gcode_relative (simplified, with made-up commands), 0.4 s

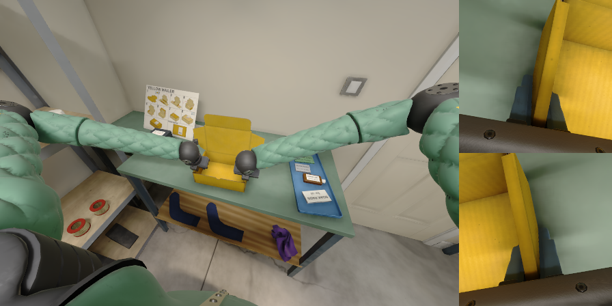R 639 91 859, 45 2 -89, 6 -100 0, 9. L 626 331 859, 46 3 -89, 6 -100 -1, 9. Base. Head 17 41. Camera 133 27 1452, 72 22 -66, 29 -96 0

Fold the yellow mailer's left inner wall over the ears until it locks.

T1 G91 G1 X0.4 Y0.3 Z8.4 A0.0 B0.0 C0.0 S6.8
T2 G91 G1 X0.1 Y0.3 Z-0.3 A0.0 B0.0 C0.0 S24.3
